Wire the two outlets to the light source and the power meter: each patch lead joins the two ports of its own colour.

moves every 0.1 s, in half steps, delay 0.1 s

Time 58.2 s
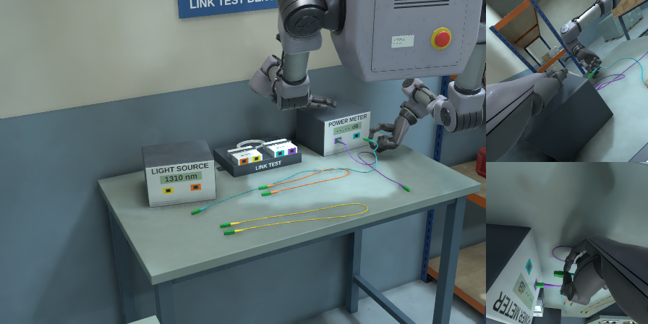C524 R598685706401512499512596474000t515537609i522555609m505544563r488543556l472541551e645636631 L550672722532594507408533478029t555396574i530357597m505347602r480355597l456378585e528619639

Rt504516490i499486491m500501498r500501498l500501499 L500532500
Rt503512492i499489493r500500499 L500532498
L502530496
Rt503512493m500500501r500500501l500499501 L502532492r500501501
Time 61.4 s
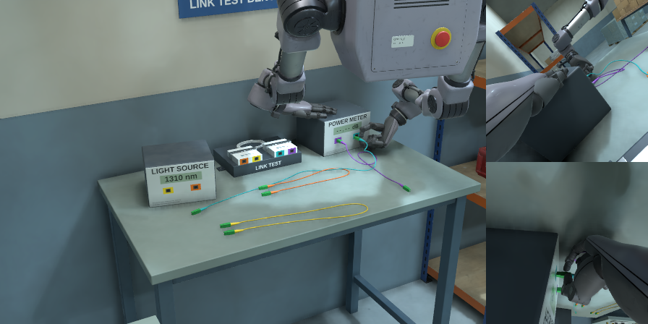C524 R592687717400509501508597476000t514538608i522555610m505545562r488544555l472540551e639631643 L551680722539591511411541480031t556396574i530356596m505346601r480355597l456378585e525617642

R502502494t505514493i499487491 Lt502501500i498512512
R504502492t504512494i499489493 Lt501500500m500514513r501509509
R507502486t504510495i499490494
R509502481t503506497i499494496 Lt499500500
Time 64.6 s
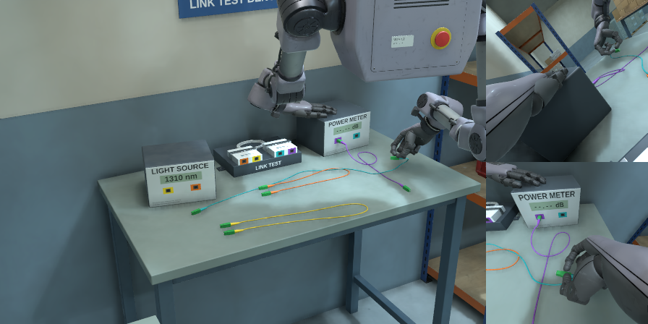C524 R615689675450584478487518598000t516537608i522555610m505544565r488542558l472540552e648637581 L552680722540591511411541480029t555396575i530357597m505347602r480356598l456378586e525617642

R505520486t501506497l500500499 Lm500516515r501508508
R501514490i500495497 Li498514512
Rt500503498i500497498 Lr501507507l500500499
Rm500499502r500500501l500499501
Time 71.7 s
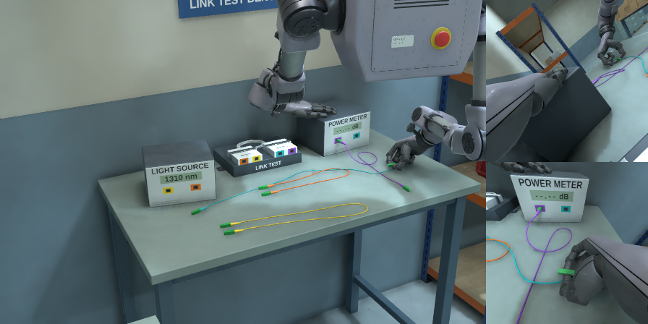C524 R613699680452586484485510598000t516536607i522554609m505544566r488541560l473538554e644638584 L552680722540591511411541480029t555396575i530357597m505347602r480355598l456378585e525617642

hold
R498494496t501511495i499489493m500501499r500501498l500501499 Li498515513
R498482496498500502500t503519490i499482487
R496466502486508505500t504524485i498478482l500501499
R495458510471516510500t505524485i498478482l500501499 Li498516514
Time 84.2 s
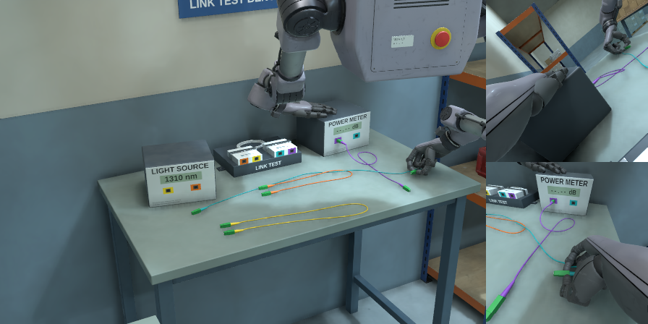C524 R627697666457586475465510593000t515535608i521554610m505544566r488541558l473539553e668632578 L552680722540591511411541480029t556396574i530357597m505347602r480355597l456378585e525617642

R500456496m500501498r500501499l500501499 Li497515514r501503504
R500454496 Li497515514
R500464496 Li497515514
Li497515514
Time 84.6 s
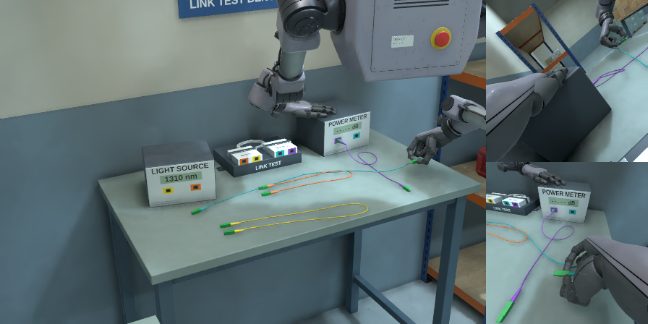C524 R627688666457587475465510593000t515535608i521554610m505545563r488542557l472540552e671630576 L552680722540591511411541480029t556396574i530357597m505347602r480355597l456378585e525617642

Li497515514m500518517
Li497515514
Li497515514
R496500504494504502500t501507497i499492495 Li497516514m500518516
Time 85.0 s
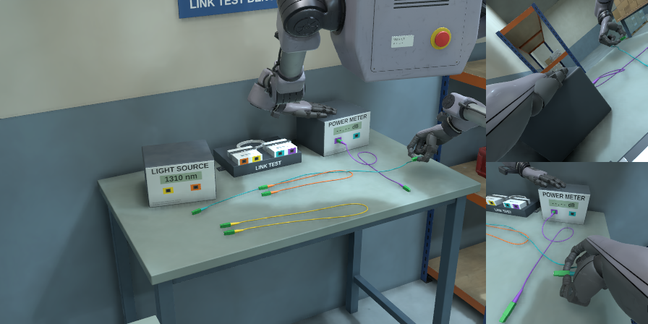C524 R627687666457586474465510593000t515535608i521554610m505545563r488542556l472540552e672630576 L552680722540591511411541480030t556396574i530357597m505346602r480355597l456378585e525617642

R487498519480514503500l500500499 Li497516514m500517516
R478498533466524506500t502508497 Li497516514
R474500538455532507500i499491495r500501499 Li497515513
R474500536451534507500 Li497515514m500519516
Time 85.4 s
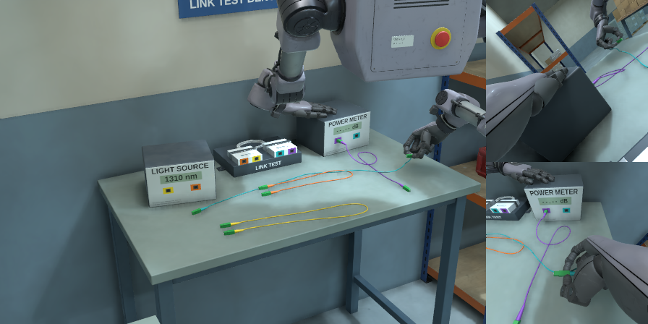C524 R624686671450579466476526594000t515535608i521554610m505545563r488542556l472540551e667633582 L552680722540591511411541480030t556396574i530357597m505346602r480355597l456378585e525617642

R474500534447536507500m500500499 Li497515514
R478500533447536507500 Li497515514
R478500529449536507500t502509496i499490493 Li497515514
R480500527449536507500t502508497i499491494l500501500 Li497515514
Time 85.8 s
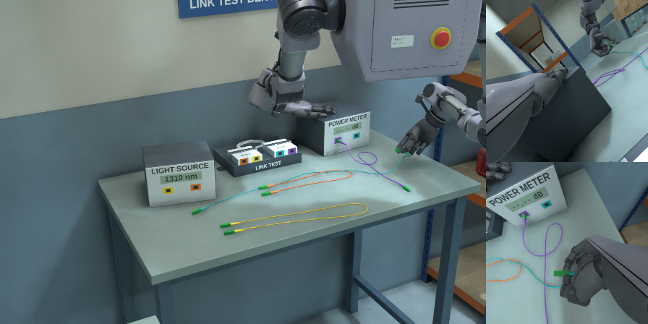C524 R617685679435560454498560580000t515535608i521553610m505545563r488543556l472540551e659638597 L552680722540591511411541480029t556396574i530357597m505347602r480355598l456378585e525617642

R478500525447536507500 Li497515514
R480500527447536507500 Li497516514
R478500527447538507500 Li497516514
R480500527449538507500 Li497516514
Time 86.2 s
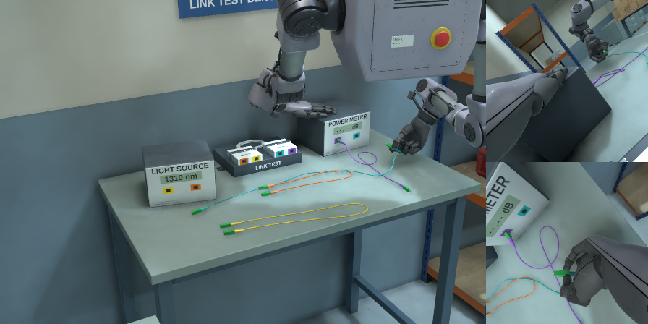C524 R612684685419537455512586549000t515535608i521553610m505545562r488543556l472541551e654639610 L552680722540591511411541480029t556396574i530357597m505347602r480355598l456378585e525617642

R478502527449536509500t502510496i499489493 Li497515514m500518516
R478502529447536509500t503512495i499488492 Li497515514
R478500529447536507500t503513493i499486490 Li497515514r501503503
R476502531447536507500t503515493i499485489 Li497515514
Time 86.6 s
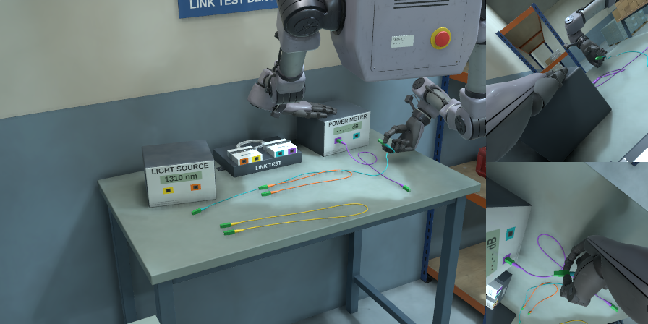C524 R607683693406516469514599508000t515535608i521553610m505545562r488543556l472541551e652638621 L552680722540591511411541480029t556396574i530357597m505347602r480355598l456378585e525617642

R472502536449536507500t504516492i499484488 Li497515514
R472504538456532505500t504516492 Li497515514
R474506538466524504500 Li497515514
R478508533480516503500 Li497515514
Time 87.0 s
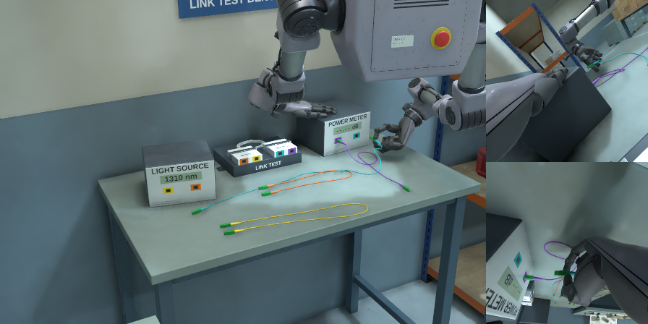C524 R600683702401504490507595471000t513536608i521553610m505545562r488543556l472541551e649636631 L552680722540591511411541480029t556396574i530357597m505347602r480355597l456378585e525617642

R483508523 Li497516514
R489508511498502500500t505511495i499488492 Li497516514
Rt504507497i499492495 Li497516514
Li497515514
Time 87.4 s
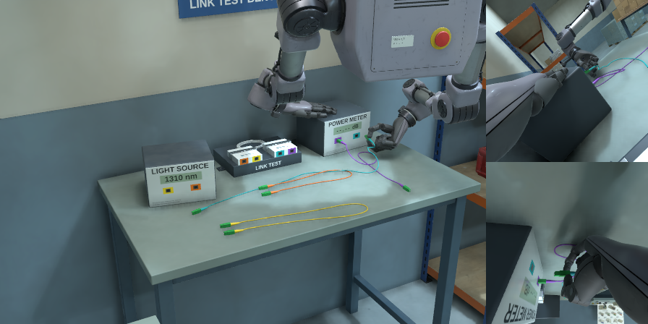C524 R597684707400502495504593464000t513536608i521553610m505545562r488543556l472541551e645633639 L552680722540591511411541480029t556396574i530357597m505347602r480355597l456378585e525617642

Li497515514
R500502496 Li497515514
R498504500498498500500 Li497515514
R496508506496494500500 Li497515514
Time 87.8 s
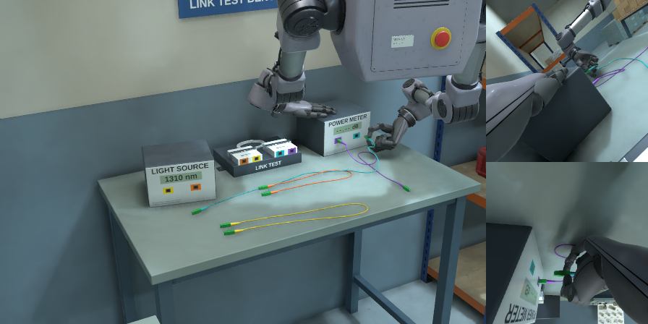C524 R597684707400503494504593464000t514535608i521553610m505545562r488543556l472541551e645633639 L552680722540591511411541480029t556396574i530357597m505347602r480355597l456378585e525617642

R493512512494490502500 Li497515514
R489512515494486502500 Li497515514
R489510515494488502500 Li497516514
R489506513494492502500t504510496i499490494 Li497516514
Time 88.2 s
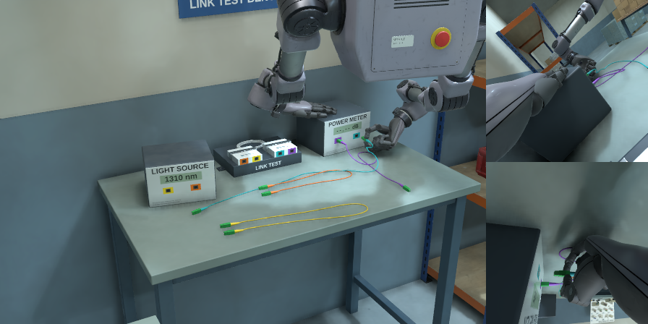C524 R595686711401501486506592461000t514535608i521553610m505545562r488543556l472541551e641628649 L552680722540591511411541480029t556396574i530357597m505347602r480355597l456378585e525617642

R493504510t502509496 Li497516514
R494502508500498498500t502508497i499492495 Li497515514
R496504502 Li497515514m499517516
Li497515514
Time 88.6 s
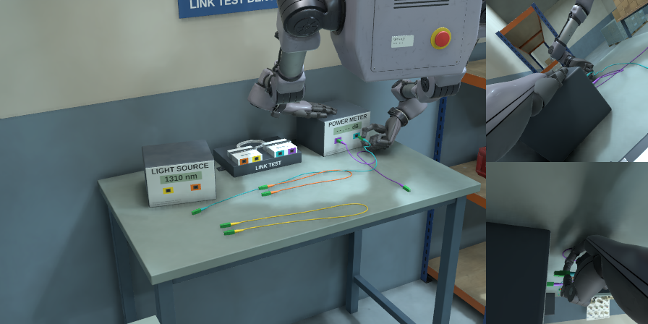C524 R593687713401500483507591459000t514535608i521553610m505545562r488543556l472541551e638621659 L552680722540591511411541480029t556396574i530357597m505347602r480355597l456378585e525617642

Li497515514
R500502496t503510496i499490494 Li497516515r501503504
Rt503511495i499489493 Li497516515
R498502498500502500500t504514494i499486491 Li497516515
R498502498500504498500t504516492i499485489 Li497516515
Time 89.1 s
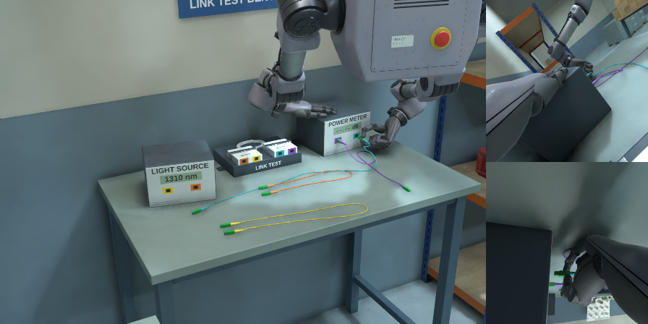C524 R593687714401501483507591459000t514535608i521553610m505545562r488543556l472541551e637620660 L552680722540591511411541480030t556396574i530357597m505346602r480355597l456378585e525617642

R496502498498506496500t504515493i499486490 Li497516515r501503503
R496502498498506496500t503509496i499490494 Li497516514
R496500502500504498500t503508497i499491495 Li497516514
R496502502 Li497516514r501503504
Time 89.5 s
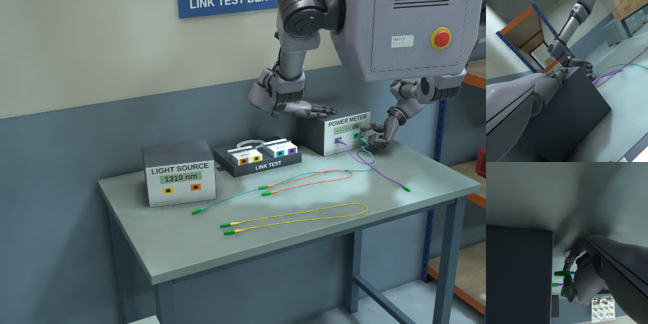C524 R592687715401503487508591459000t513536608i521553610m505545562r488543556l472541551e637622657 L552680722540591511411541480030t556396574i530357597m505346602r480355597l456378585e525617642

R496502504 Li497516514
R498502504 Li497516514
R498502504 Li497516515
R496500504t503510496i499490494 Li497516515m499517515
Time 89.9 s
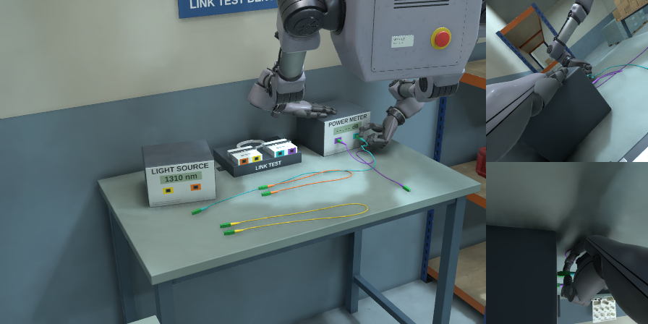C524 R592687716401503488508591459000t513536608i521553611m505545562r488543556l472541551e636621659 L552680722540591511411541480029t556396574i530357597m505346602r480355598l456378585e525617642

R496500504t504511495i499489492 Li497516515
Rt505513494i499487491 Li497516515m499518515
Rt505514493i499486490 Li497516514
Rt506516493i499485489 Li497516514
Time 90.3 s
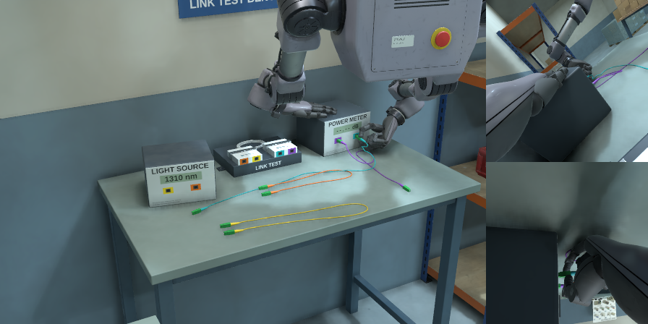C524 R592687716401503488508591458000t512536608i521553610m505545562r488543556l472541551e636620660 L552680722540591511411541480029t556396574i530357597m505347602r480355597l456378585e525617642

Rt506517492i499483488 Li497516514m499518516
R498500500 Li497516514m499519516
R500500496500500500500t506517491 Li497516514
R505500490 Li497516514m499519517r501504503
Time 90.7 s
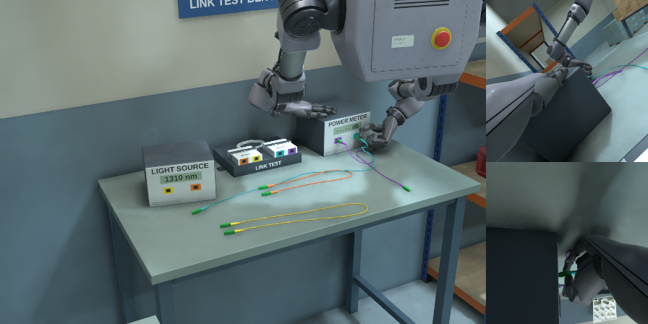C524 R592687716401504488508591458000t512537608i521552611m505545562r488543556l472541551e636620660 L552680722540591511411541480029t556396574i530357597m505347602r480355598l456378585e525617642

R509500483 Li497516514
R512502475t506513494i499487491 Li497515514r501502502
R514500471t505508497i499491495 Li497515514m499518516r501503503
R512500475i499491494 Li497515514
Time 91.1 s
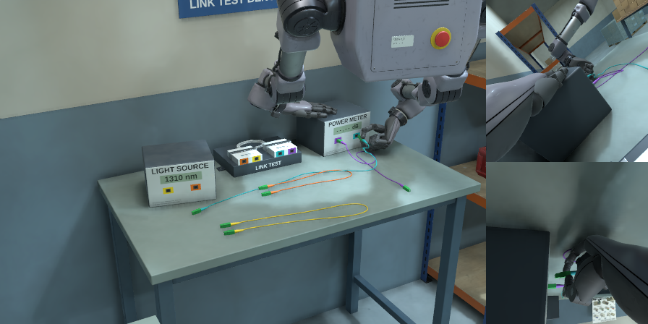C524 R593687713401504488509591458000t511537608i521552611m505545562r488543556l472541551e638624655 L552680722540591511411541480029t556396574i530357597m505347602r480355597l456378585e525617642

Li497516514
Li497516514r501502503
Li497516514
Li497515514
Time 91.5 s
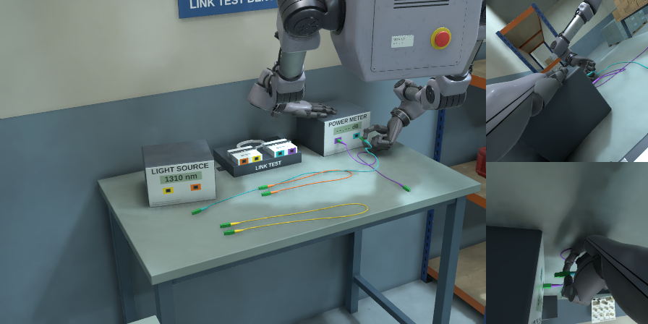C524 R594687711401504488508591459000t512536609i521552611m505545562r488543556l472541551e640627651 L552680722540591511411541480029t556396574i530357597m505347602r480355597l456378585e525617642

R505500490t504508496i499491494 Li497515514r501503503
R511496479t504508497i499492495 Li497515514
R520492461510492503500t504507497 Li497516515m499518517
R531488450530482508500 Li497516515m499518517r501503504
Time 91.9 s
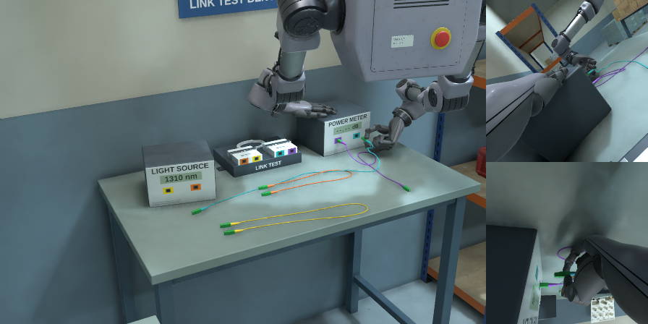C524 R596686708401504487509591460000t513536609i521553611m505545562r488543556l472541551e641628648 L552680722540591511411541480029t556396574i530357597m505347602r480355597l456378585e525617642

R537488446545474513500i499493495 Li497516515m499518517
R537488448551468515500t503508497i499492495 Li497516515m499517516
R533488452553464515500t503507497i500493495 Li497516514m499518516
R531490458553464515500 Li497515514m499518516
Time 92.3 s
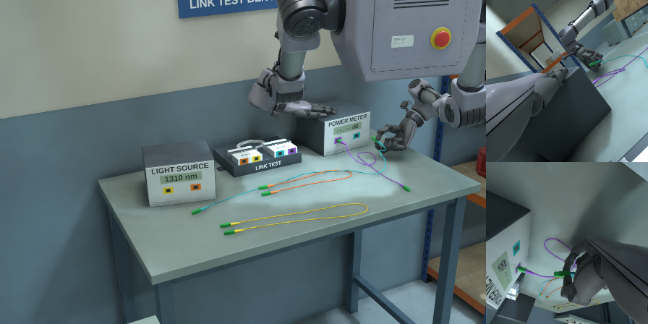C524 R604683697405503468505600494000t513536609i521553611m505545562r488543556l472541551e649635634 L552680722540591511411541480030t556396574i530357597m505346602r480355597l456378585e525617642

R528494462551464513500 Li497516514m499518516
R528496464551462511500i499493496m500500501 Li497516514m499517515
R526498466551462511500 Li497516514m499517515r501503503
R524502465549460511500 Li497515514r501503503
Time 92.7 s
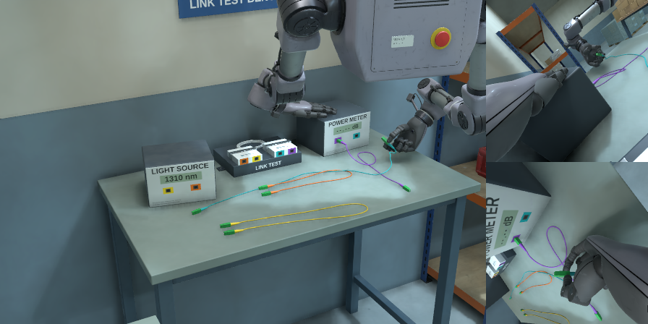C524 R610682689417512445492594533000t514536609i521553611m505545563r488543556l472541551e655636626 L552680722540591511411541480029t556396574i530357597m505347602r480355598l456378585e525617642

R524504465549460511500 Li497515514m499517515r501503503
R524506465550460509500 Li497515514m499517515r501503503
R524510465550460507500 Li497516514m499518516
R522512467550458507500 Li497516514m499518516r501503504
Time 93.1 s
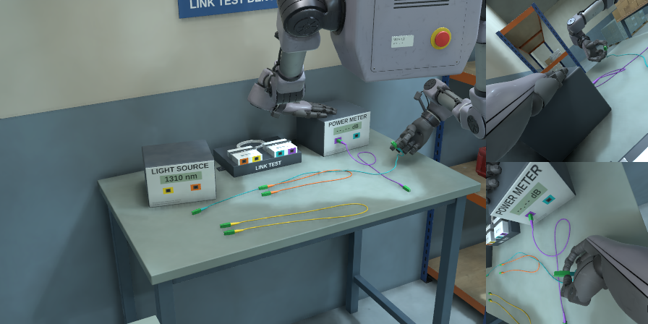C524 R616683682435531431471575560000t514536609i521553611m505545563r488543556l472541551e660637619 L552680722540591511411541480030t556396574i530357597m505346602r480355597l456378585e525617642

R522512467546456509500 Li497516514m499518516r501503504
R522514467546456507500 Li497515514m499518516r501503504
R522518465548456507500 Li497515514m499518516
R522520463548454507500t502506498r500499501l500499501 Li497515514m499518516r501503503
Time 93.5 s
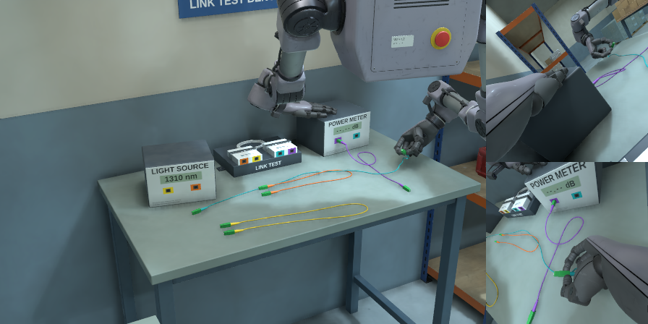C524 R622687675456554428446548569000t514536609i521553611m505545563r488543556l472541551e663637614 L552680722540591511411541480029t556396574i530357597m505347602r480355598l456378585e525617642

R524520461546454507500 Li497516514m499518516r501502502
R525522459546454507500 Li497516514m499518516r501503503
R523526453544456505500 Li497516514m499518516
R519528447542458505500 Li497515514m499518516r501503503
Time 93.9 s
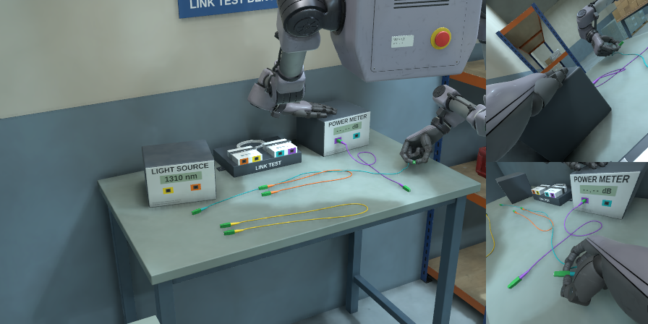C524 R628692668476576440422522559000t514535609i521553611m505545563r488542556l472540552e667636606 L552680722540591511411541480029t556396574i530357597m505347602r480355597l456378585e525617642

R513528449532466504500 Li497515514m499518516r501503503
R506524460514482503500 Li497515514m499518516r501503503
R502520472504494500500 Li497516514m499518516
R501514480 Li497516514m499518516r501504504
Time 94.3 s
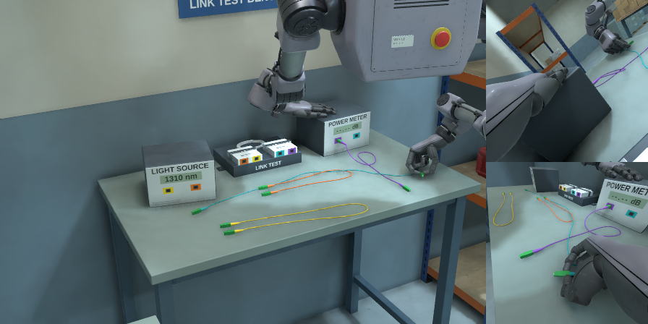C524 R630698660485586452411510545000t514535609i521553611m505545563r488542556l472540552e669635597 L552680722540591511411541480029t556396574i530357597m505346602r480355597l456378585e525617642

R501508486500500500500t501503499i500496498 Li497516514m499518516r501504504
R500504492t500500501i500499500 Li497515514m499518516r501504505
Rt500499500i500501500 Li497515514m499518516r501504505
Li497515514m499518516r501504505
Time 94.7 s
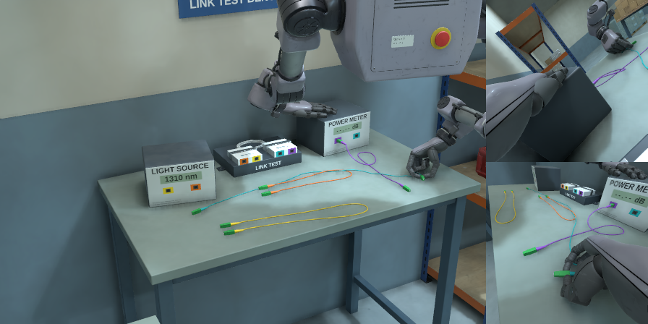C524 R630699658486587452411510545000t514535608i521554612m505545563r488542556l472540552e669635595 L552680722540591511411541480029t556396574i530357597m505347602r480356598l456378585e525617642

Rt500498500i500500499 Li497515514m499518516r501503504
Ri500501499 Li497515514m499518516r501503504
Rt500494501i501505499 Li497515514m499518516
Rt501489502i501511498m500499505r500499504l500499504 Li497515514m499518516r501504504
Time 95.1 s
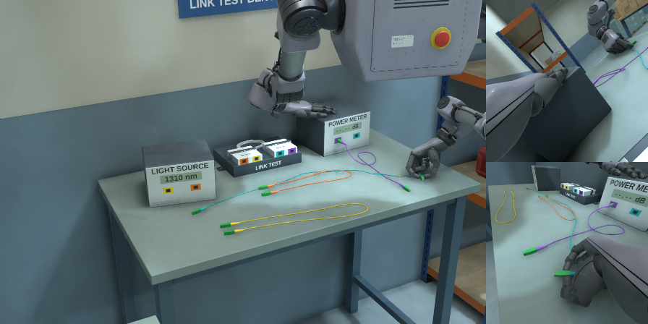C524 R630699658486587452411510545001t514534608i522556611m505545563r488542556l472540552e668635595 L552680722540591511411541480029t556396574i530357597m505347602r480355598l456378585e525617642

Rt501488502i501509499m500498507r500498506l501498505 Li497515514m499518516r501505505
Rt501491500i500504499m500499507r500498506l500498505 Li497515514m499518516r501504504
Rt501495499m500500506r500499505l500499504 Li497515514m499518516r501503503
Rt501499499i500499500r500500504 Li497515514m499518516r501503503
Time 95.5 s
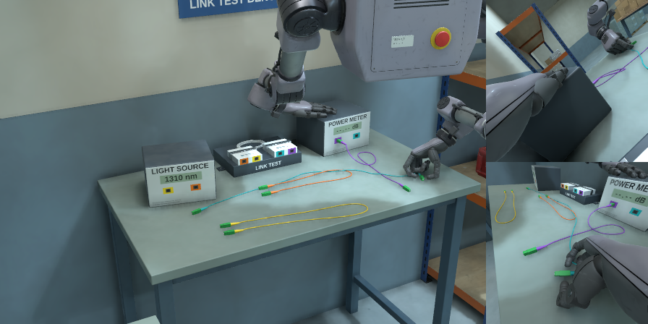C524 R630699658486587452411510545016t515522609i523565609m505543571r489540563l473538557e668635595 L552680722540591511411541480029t556396574i530357597m505347602r480355598l456378585e525617642

Rt500505500r500500503 Li497515514m499518516r501503503
Rt500507499r500500502 Li497516514m499518516r501503503
Rt500506500r500500502 Li497516514m499518516
Li497516514m499518516r501503504
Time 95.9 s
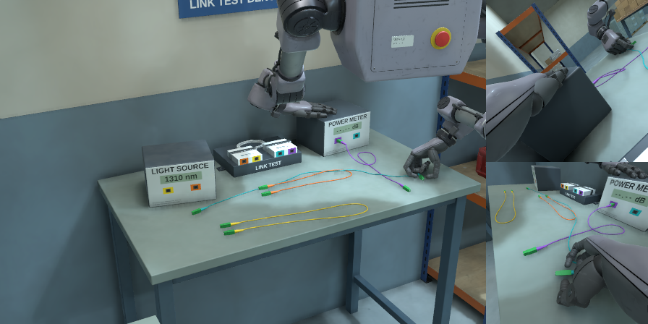C524 R630699658486587452411510545011t516527608i522564609m505543574r489540566l473538559e668635595 L552680722540591511411541480029t556396574i530357597m505347602r480356597l456378585e525617642

Rr500501501 Li497515514m499518516r501504504
Rr500501500 Li497515514m499518516r501503504
Li497515514m499518516
Li497515514m499518516r501503504
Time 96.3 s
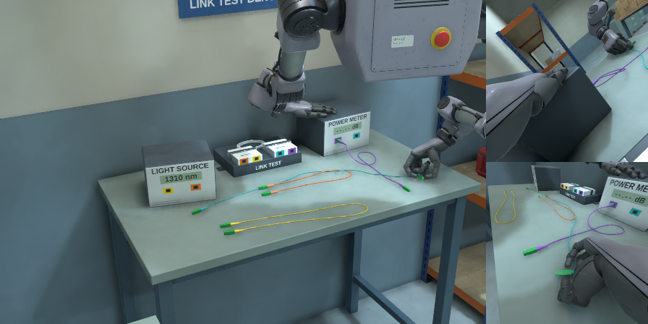C524 R630699658486587452411510545009t516529608i522564609m505543574r489540567l473538559e669635595 L552680722540591511411541480029t556396574i530357597m505347602r480355597l456378585e525617642

Li497515514m499518516
Li497515514m499518516r501503503
R500494496r500500499 Li497515514m499518516r501502502
R500482496 Li497515514m499518516r501503503
R500476500500496500500 Li497516514m499518516r501503503
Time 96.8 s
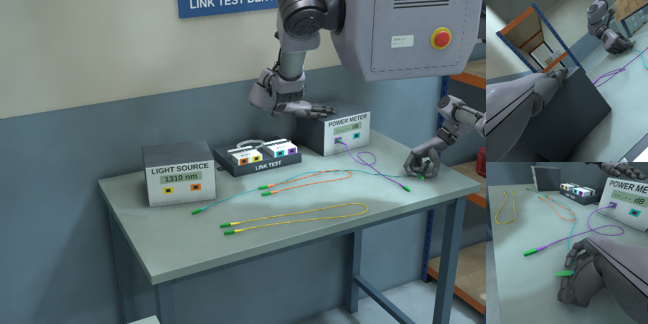C524 R630698658486587452411510545009t516529608i522564609m505543574r489540566l473538559e669635595 L552680722540591511411541480030t556396574i530357597m505347602r480355597l456378585e525617642

R499476510500488500500 Li497516514m499518516r501503503
R499482518498482500500 Li497516514m499518516r501503503
R499490522498482500500 Li497515514m499518516r501503503
R501496520500482500500 Li497515514m499518516r501503504
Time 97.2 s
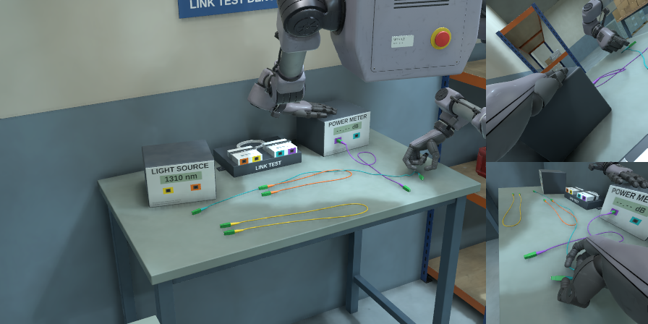C524 R630693661490587451407510536009t516529608i522564609m505543574r489540566l473538559e668636598 L552680722540591511411541480029t556396574i530357597m505347602r480356597l456378585e525617642

R501496520500482500500 Li497515514m499518516r501504504
R499500518500482500500 Li497515514m499518516r501503504
R499506520500480500500 Li497515514m499518516r501503504
R499506514498486500500 Li497515514m499518516r501503504
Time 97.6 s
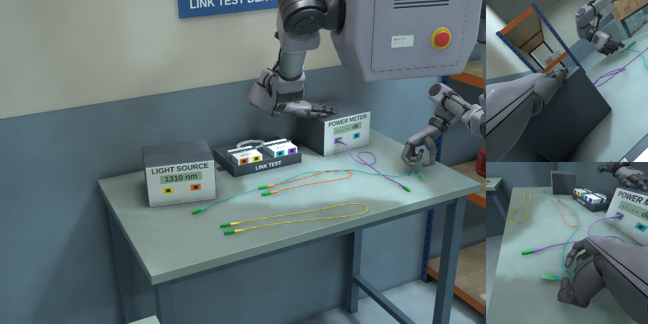C524 R631693666497587450403510523009t516529608i522564609m505543574r489540566l473538559e664637607 L552680722540591511411541480029t556396574i530357597m505347602r480355597l456378585e525617642

R500502504498494500500 Li497516515m499518516r501503504
R502502496500498500500 Li497516514m499518516r501504503
Li497516514m499518516r501505504
Li497516514m499518516r501504504
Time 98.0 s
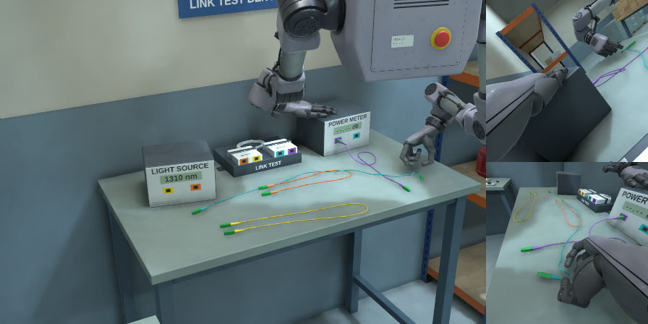C524 R631693668499586450402510518009t516529608i522564609m505543574r489540566l473538559e661638611 L552680722540591511411541480029t556396574i530357597m505347602r480356598l456378585e525617642

R501502486500504500500 Li497515514m499517516r501504504
R500504470500508500500 Li497515514m499517516r501503503
R501508458500514500500 Li497515514m499518516r501503504
R503514456500516500500 Li497516514m499517515r501504505
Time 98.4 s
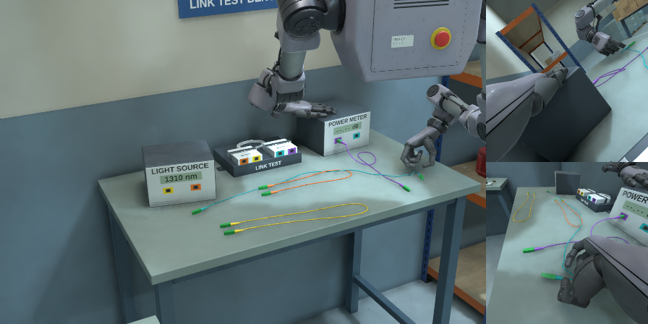C524 R630694665497587450403510522009t516529608i522564609m505543574r489540566l473538559e662638608 L552680722540591511411541480030t556396574i530357597m505346602r480355597l456378585e525617642

R502518462500514500500 Li497516515m499517515r501504505
R501520480500508500500 Li497516514m499518515r501504504
R500518492 Li497515514m499517515r501503504
R500514496 Li497515514m499517515r501503504
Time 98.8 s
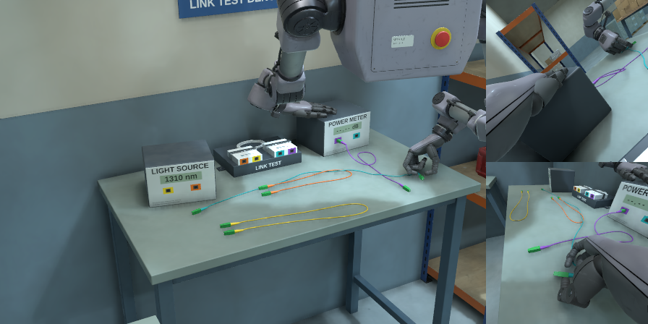C524 R631698659493587451405510530009t516529608i522564609m505543574r489540566l473538559e665637600 L552680722540591511411541480029t556396574i530357597m505347602r480355598l456378585e525617642

R500510496 Li497515514m499518516r501503504
Li497515514m499518516r501505504
Li497516514m499517516r501505505
Rt500501500i500498500 Li497516514m499517516r501504503
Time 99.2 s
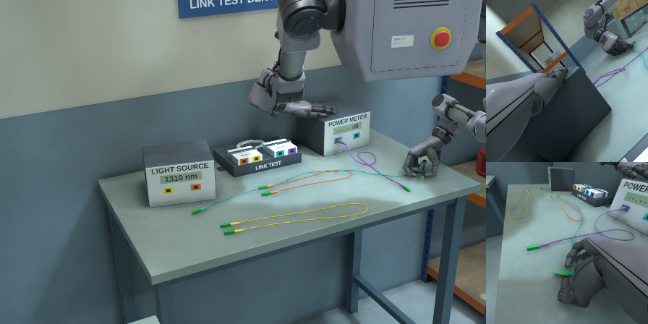C524 R631699659493587451405510530009t516529608i522564609m505543574r489540566l473538559e665637600 L552680722540591511411541480029t556396574i530357597m505347602r480355598l456378585e525617642

Rt500505500i500495500 Li497516514m499517516r501503503
Li497515514m499517516r501503503
Ri500495500 Li497515514m499518516r501503504
Rt500502500i500495500 Li497515514m499517515r501503504
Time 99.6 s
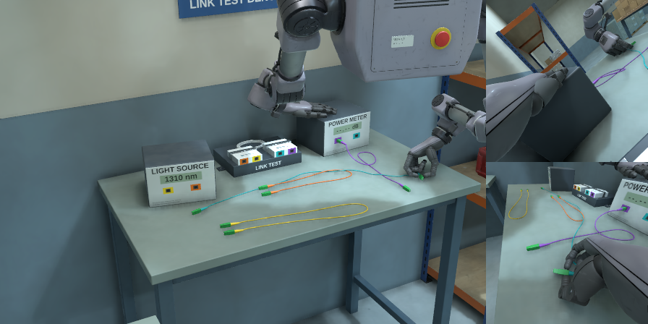C524 R631699659493587451405510530003t516533608i522560610m505543574r489540566l473538559e665637600 L552680722540591511411541480030t556396574i530357597m505346602r480355597l456378585e525617642

Rt500502500i500495500 Li497516515m499517515r501504505
Rt499503500i499495500 Li497516515m499518516r501504504
Rt500501499i500498499 Li497516515m499518516r501504504
Rt500503498i499496497m500500497r500500497l500500498 Li497516514m499518516r501504504
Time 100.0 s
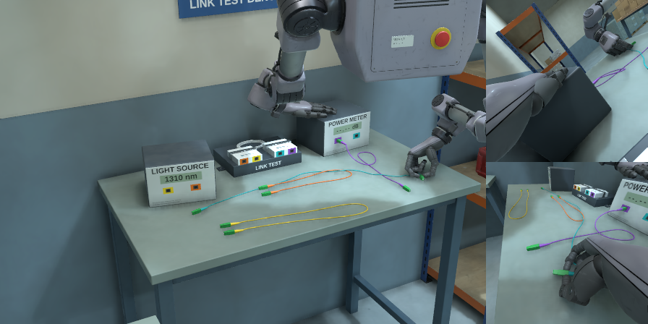C524 R631699659493587451405510530000t515534609i522555611m505543574r489540566l473538559e665637600 L552680722540591511411541480029t556396574i530357597m505347602r480355597l456378585e525617642

Li497516514m499518516r501504504
Rt501504499i500496498m500500497r500500497l500500497 Li497516514m499518516r501504504
Rm500500497r500500497 Li497515514m499518516r501504504
Rm500500497l500500498 Li497515514m499518515r501504505
